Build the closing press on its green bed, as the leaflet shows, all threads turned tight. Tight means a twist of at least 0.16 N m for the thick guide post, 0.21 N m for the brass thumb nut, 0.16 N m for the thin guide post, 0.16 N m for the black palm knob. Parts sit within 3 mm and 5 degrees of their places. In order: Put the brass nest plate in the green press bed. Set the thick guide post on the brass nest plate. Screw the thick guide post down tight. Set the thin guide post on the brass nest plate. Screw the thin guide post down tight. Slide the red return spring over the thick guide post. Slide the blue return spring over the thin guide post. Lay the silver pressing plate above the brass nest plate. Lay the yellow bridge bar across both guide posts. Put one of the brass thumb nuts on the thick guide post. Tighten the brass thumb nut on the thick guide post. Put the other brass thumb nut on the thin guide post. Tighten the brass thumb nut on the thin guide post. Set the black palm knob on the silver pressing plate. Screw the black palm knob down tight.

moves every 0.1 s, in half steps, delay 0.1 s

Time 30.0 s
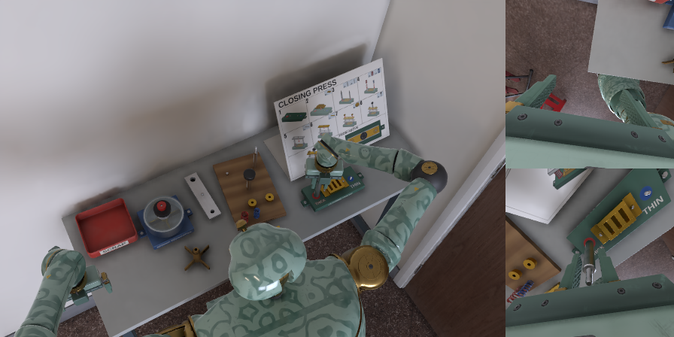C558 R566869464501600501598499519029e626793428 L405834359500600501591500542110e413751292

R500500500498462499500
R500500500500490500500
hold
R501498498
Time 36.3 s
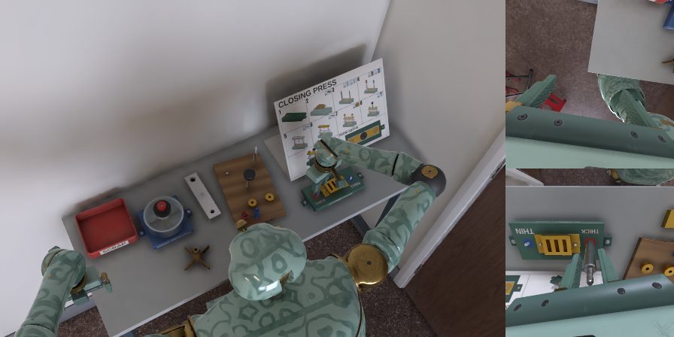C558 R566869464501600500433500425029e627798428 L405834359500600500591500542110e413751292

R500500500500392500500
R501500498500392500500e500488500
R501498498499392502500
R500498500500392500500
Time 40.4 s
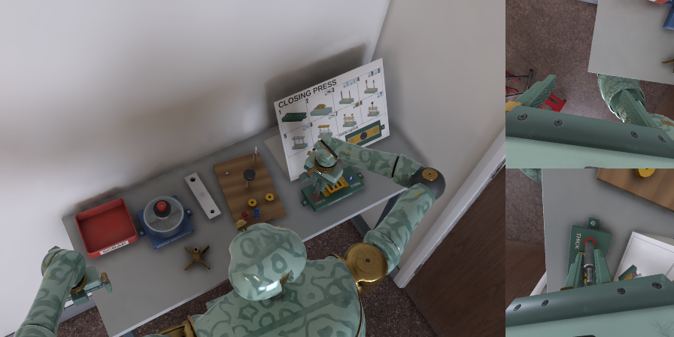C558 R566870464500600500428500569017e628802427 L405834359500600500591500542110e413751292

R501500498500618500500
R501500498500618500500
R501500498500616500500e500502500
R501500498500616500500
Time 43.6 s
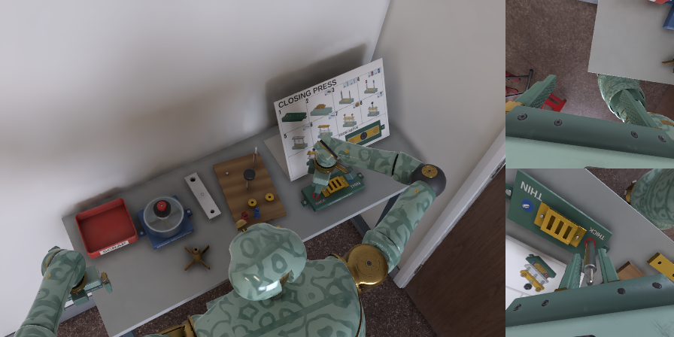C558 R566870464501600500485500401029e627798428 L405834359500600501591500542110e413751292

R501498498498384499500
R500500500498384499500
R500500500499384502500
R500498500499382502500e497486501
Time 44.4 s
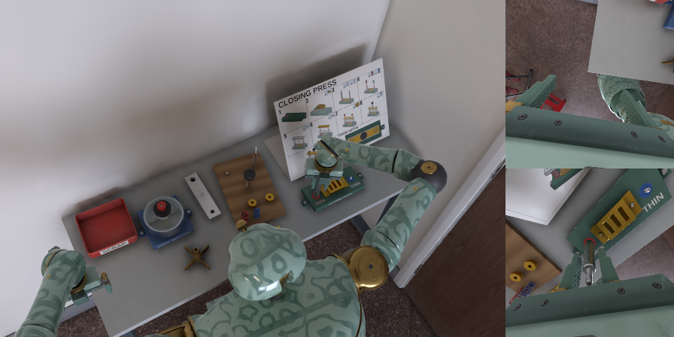C558 R567870464500600500600500506029e626794428 L405834359500600501591500542110e413751292

R501500498500458500500
R501498498500490500500
hold
hold
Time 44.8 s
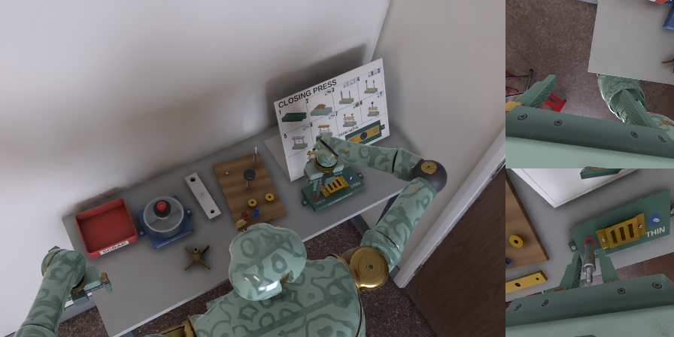C558 R567869464500600500593500536029e626793428 L405834359500600501591500542110e413751292

R500500500500500500471
hold
hold
hold
R500500500500528500500
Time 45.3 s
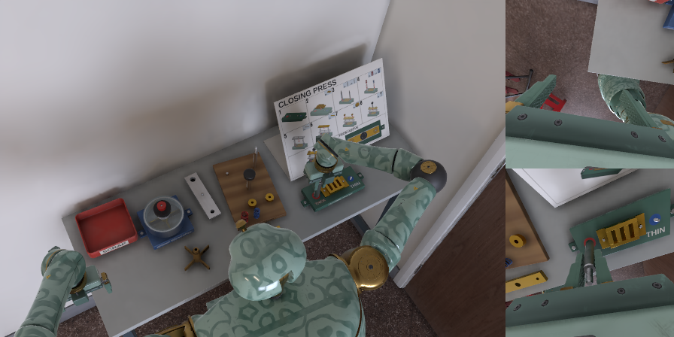C558 R566870464500600500593500536017e626793428 L405834359500600501591500542110e413751292

R500500500500574500500
R503500499500606500500e500502500
R503500499500616500500
R501500498501616498500
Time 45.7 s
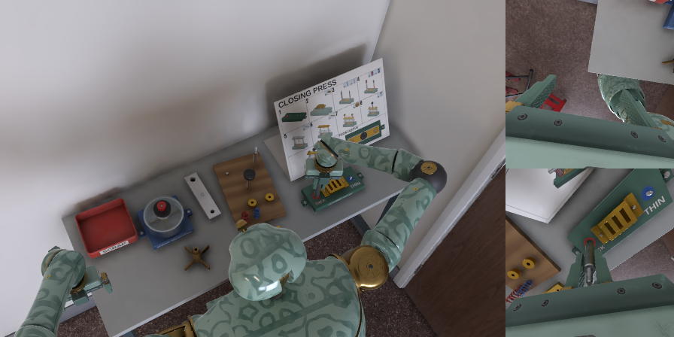C558 R566870464500600500597500477017e627794428 L405834359500600501591500542110e413751292

R501500498500616500500
R501500498500616500500
R501500498500616500500
R503500499500618500500
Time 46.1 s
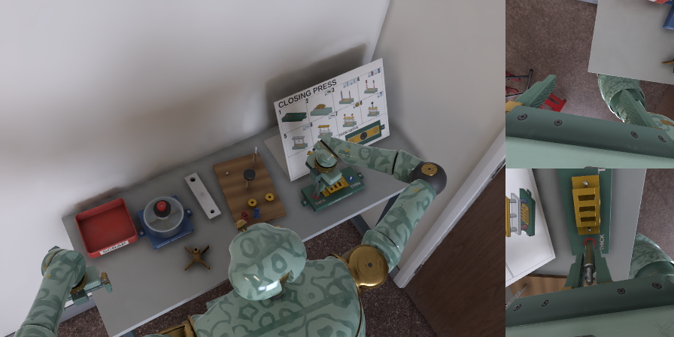C558 R566870464500600500544500410017e627797428 L405834359500600500591500542110e413751292

R503500499500618500500
R501500498500616500500e496502503
R501500498500616500500
R501500498500616500500
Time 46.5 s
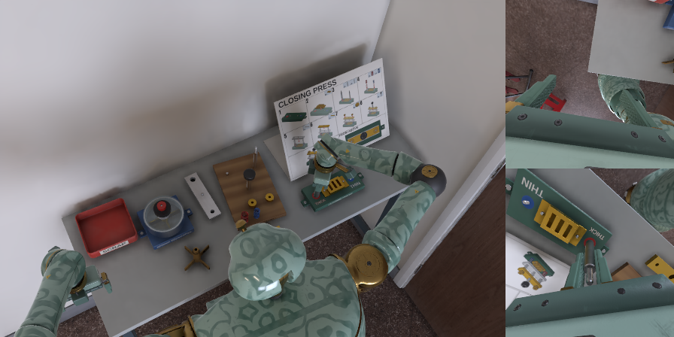C558 R566870464500600500468500405017e627798428 L405834359500600501591500542110e413751292

R501500498500618500500
R501500498500618500500
R501500498500616500500
R501500498500616500500
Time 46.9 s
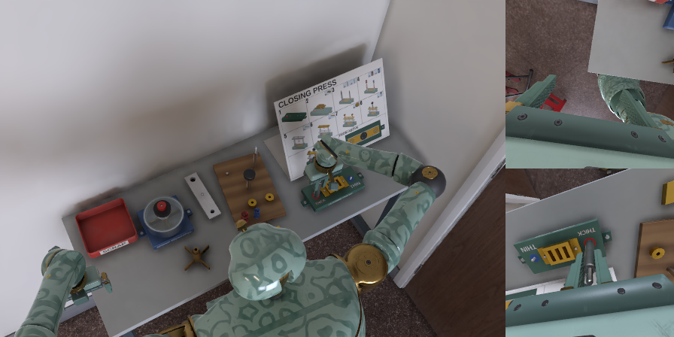C558 R566870464500600500406500466017e628800428 L405834359500600500591500542110e413751292

R501500498500616500500e500502500
R501500498500616500500
R501500498500618500500
R501500498500618500500
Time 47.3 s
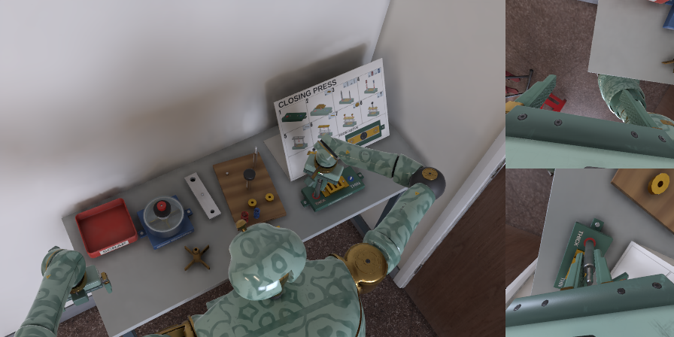C558 R566870464501600500414500552017e628801427 L405834359500600500591500542110e413751292

R501500498500616500500
R501500498500616500500
R501500498500616500500
R501500498500616500500e500502500
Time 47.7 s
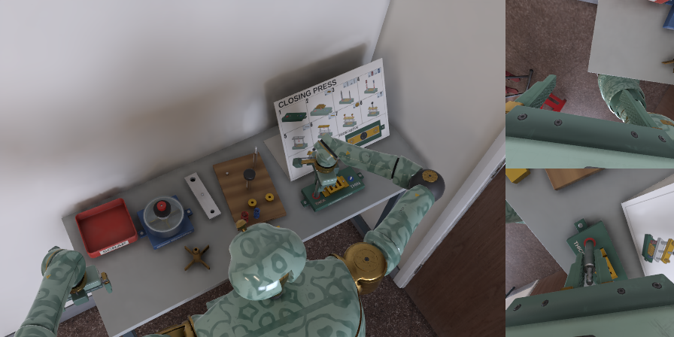C558 R566870464500600500498500600017e628804427 L405834359500600500591500542110e413751292

R501500498500616500500
R501500498500590500500
R501500498500544500500
hold
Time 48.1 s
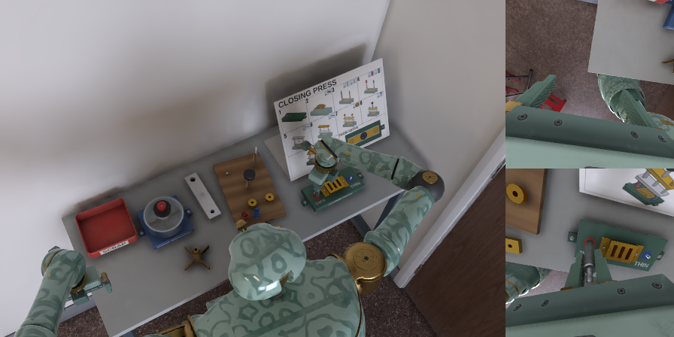C558 R566870464500600500563500578017e628805427 L405834359500600500591500542110e413751292

hold
R501500498500498500512
hold
hold
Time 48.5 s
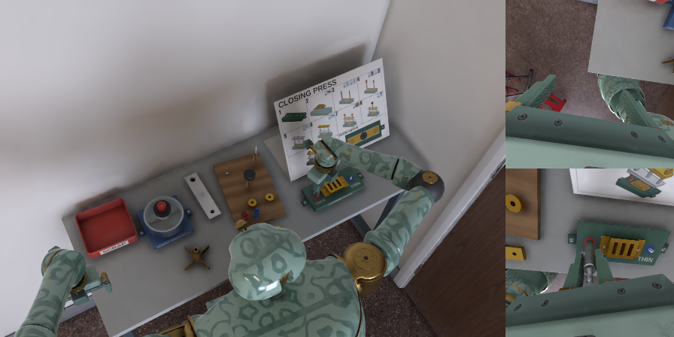C558 R567870463500600500567500575029e628805427 L405834359500600500591500542110e413751292

hold
R499498502500492500500
R500498500500454500500
R500498500500412500500
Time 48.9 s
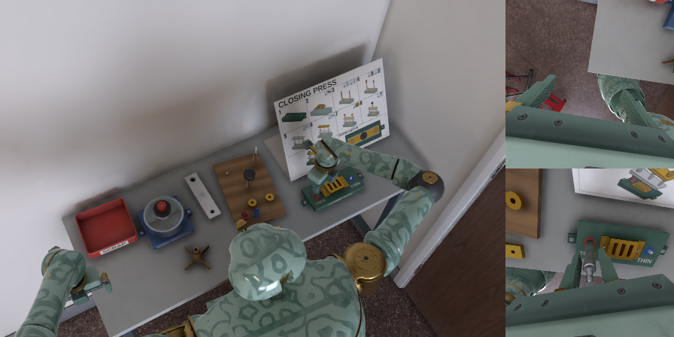C558 R566870464500600500561500579029e628805427 L405834359500600500591500542110e413751292

R500500500500392500500
R501500498500388500500
R501498498500390500500e499484502
R500498500500390500500
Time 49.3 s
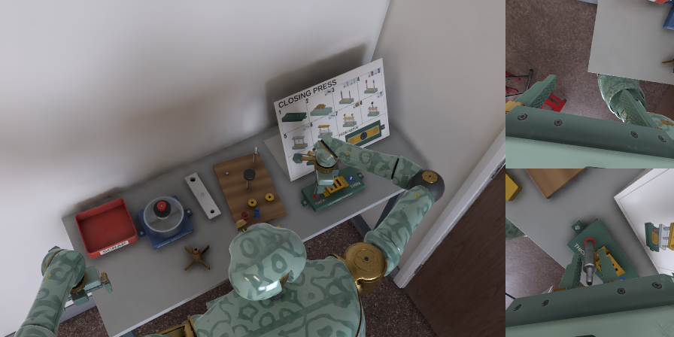C558 R567870464500600500484500599029e628804427 L405834359500600500591500542110e413751292

R500498500500388500500
R501500498500390500500
R500500500500390500500
R500500500500388500500
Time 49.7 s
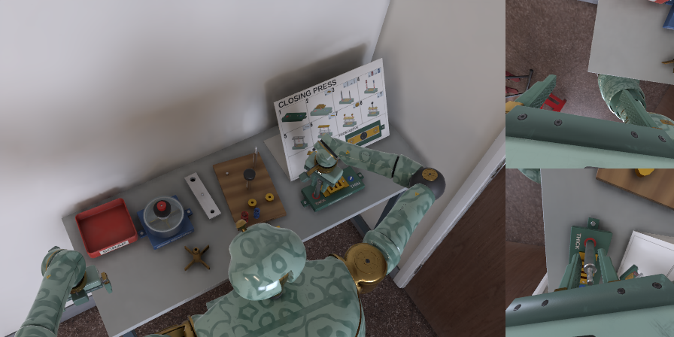C558 R567870464501600500411501545029e628802428 L405834359500600501591500542110e413751292

R500498500500390500500
R500498500500390500500e500488500
R501500498500388500500
R501500498500398500500
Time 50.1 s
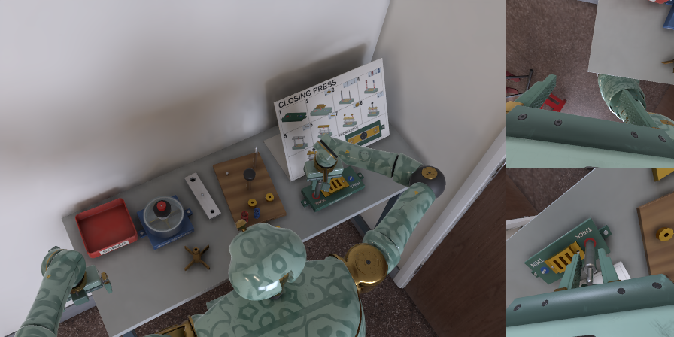C558 R566870464501600500407501462029e627800428 L405834359500600500591500542110e413751292

R500500500500438500500
R500498500500478500500
hold
hold
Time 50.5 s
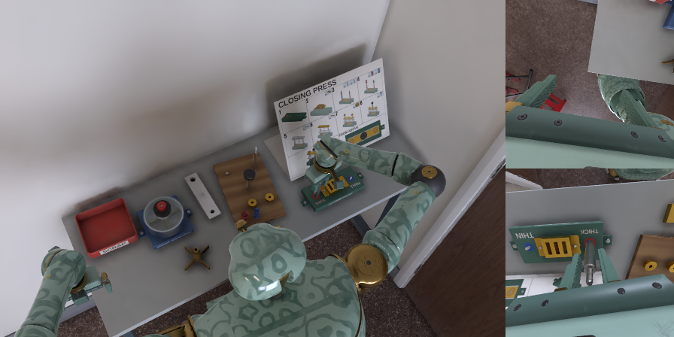C558 R566870464501600500422501438029e627799428 L405834359500600500591500542110e413751292

hold
hold
R500500500500500500471
hold
hold
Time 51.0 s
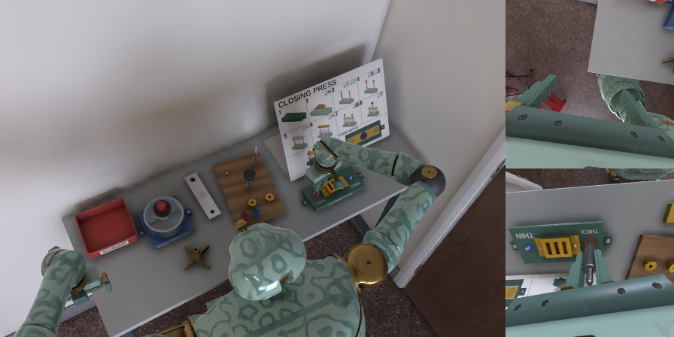C558 R566870464501600500422501438017e627799428 L405834359500600501591500542110e413751292

hold
R501500498500524500500
R500500500500564500500
R500500500500590500500
R500500500500598500500e500502500
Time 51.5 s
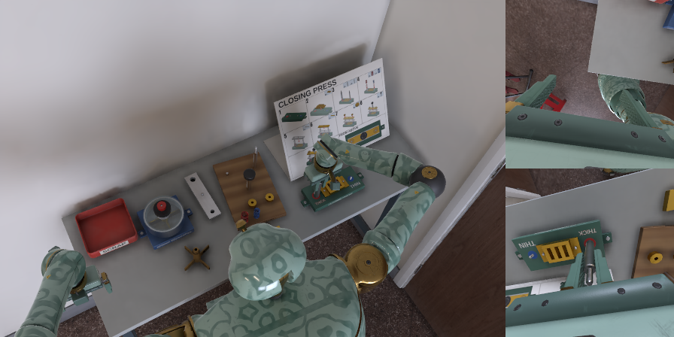C558 R566870464501600500406501466017e628801428 L405834359500600501591500542110e413751292

R500500500500600500500
R500500500500600500500
R502500501500600500500
R503500499500600500500
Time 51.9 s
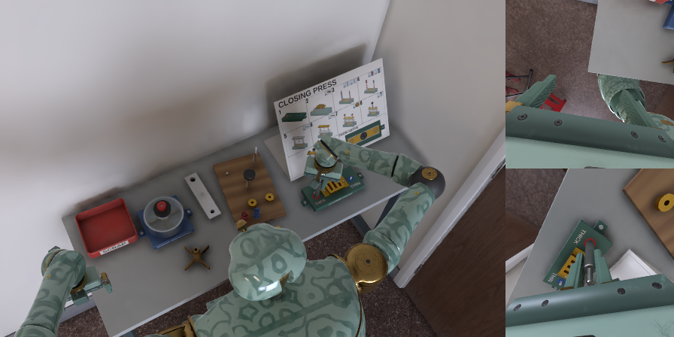C558 R566870464501600500408501540017e628802428 L405834359500600501591500542110e413751292

R503500499500600500500
R502500501500600500500
R502500501501596498500e500500500
R503500499501588498500
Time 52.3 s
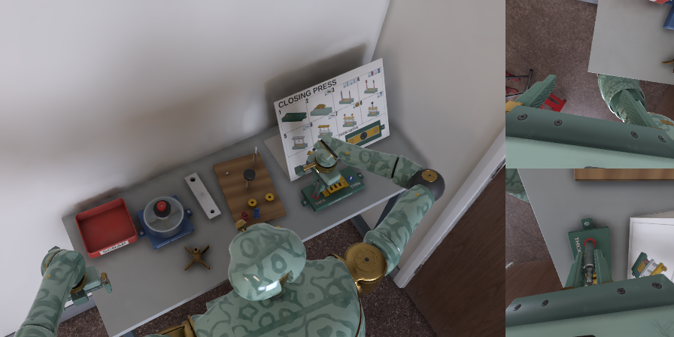C558 R566870464500600500453500588017e628803427 L405834359500600501591500542110e413751292

R503500499500574500500
R501500498500556500500
R498500499500540500500
R498500499500534500500
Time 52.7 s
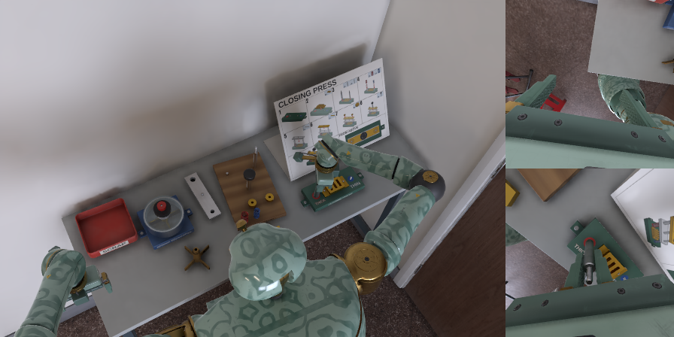C558 R567870464500600500508500600018e628804427 L405834359500600501591500542110e413751292

R500500500500526500500
hold
hold
R500500500500502500517
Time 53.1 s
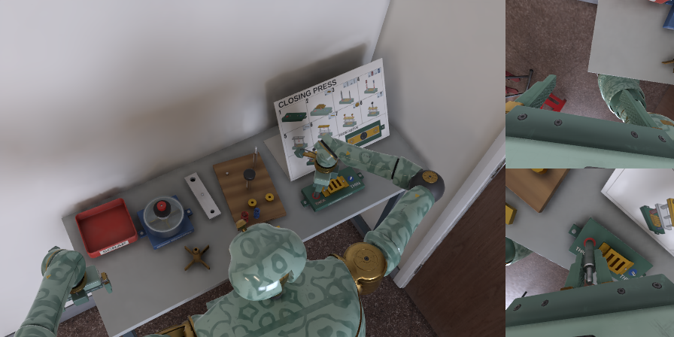C558 R567870464500600500521500598018e628804427 L405834359500600501591500542110e413751292

hold
hold
hold
R501494498
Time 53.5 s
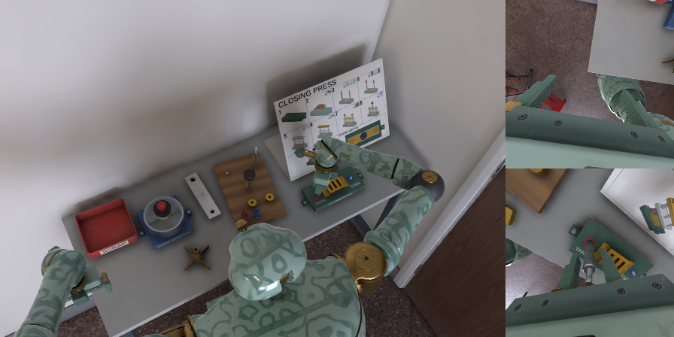C558 R567870464500600500522500597035e628804427 L405834359500600501591500542110e413751292

R501470498
R500442500500498500500
R498414499500490500500
R495396502500476500500
